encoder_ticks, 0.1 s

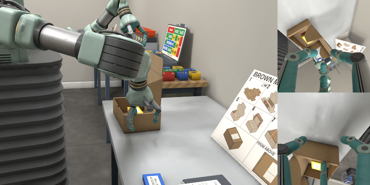R joints 78 49 -98 114 90 -70 -64, 472 -173 76, 18 26 -95, -88 47 -4, 93, tips 0 -54 147, 47 27 147, -47 27 146. L joints 65 26 -29 95 125 -132 -80, 568 116 311, 20 -54 -82, 98 6 20, 36, tips 0 28 145, 22 -13 144, -22 -12 144. Torso joints 364. Base. Camera 103 -1077 478, 35 89 -29, 93 -36 2
2932,2605,934,3344,3077,1251,1317,93,0,-54,147,47,27,147,-47,27,146,2791,2339,1718,3125,3469,550,1135,36,0,28,145,22,-13,144,-22,-12,144,364,0,0,2048

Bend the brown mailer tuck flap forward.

2931,2592,921,3338,3070,1231,1332,78,0,-54,147,47,27,147,-32,25,147,2861,2237,1658,3050,3435,520,1142,41,0,31,147,26,-15,146,-26,-15,146,363,0,0,2048
